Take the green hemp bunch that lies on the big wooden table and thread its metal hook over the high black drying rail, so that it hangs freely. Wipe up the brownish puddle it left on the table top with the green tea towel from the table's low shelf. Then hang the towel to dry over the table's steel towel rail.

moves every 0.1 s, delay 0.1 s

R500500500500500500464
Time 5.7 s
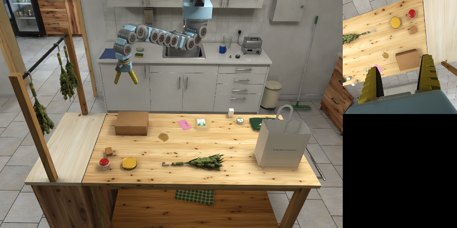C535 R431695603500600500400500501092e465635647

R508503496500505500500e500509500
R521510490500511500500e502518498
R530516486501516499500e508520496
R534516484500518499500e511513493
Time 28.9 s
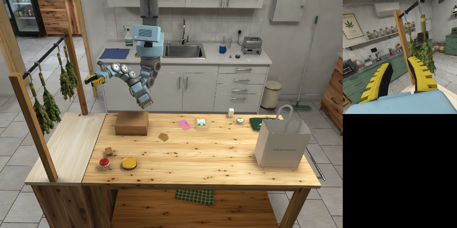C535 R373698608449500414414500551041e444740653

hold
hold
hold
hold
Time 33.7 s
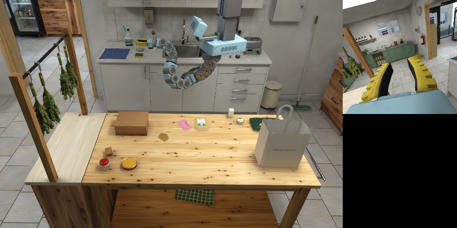C535 R430698789402500517517500598041e496740739

hold
hold
hold
hold
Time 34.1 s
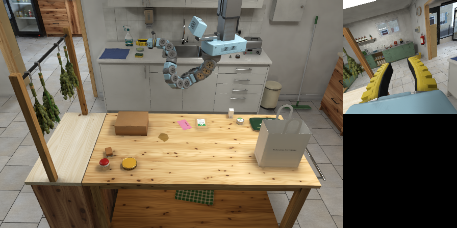C535 R429698789402500517517500598041e496740739

hold
hold
R500501500
R500504500e500504500
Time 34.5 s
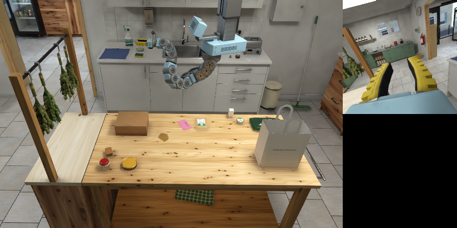C535 R429698789402500517517500598041e496740739

R500509500e500509500
R500514500e500514500
R500519500e500518500
R500523500e501522499
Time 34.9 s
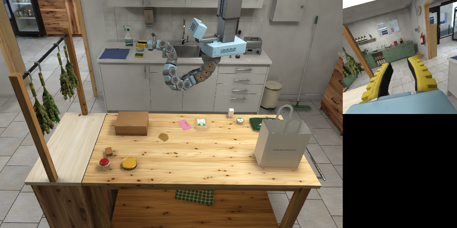C535 R429703789402500517517500598041e496744739

R500524500e501523499
R500523500e500523500
R500522500e500522500
R500521500e500522500
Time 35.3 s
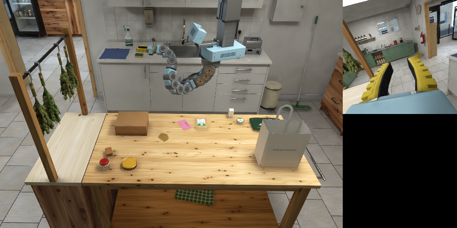C535 R429715789402500517517500598041e497756739

R500522500e500523500
R500523500e500523500
R500522500e500522500
R500520500e500520500
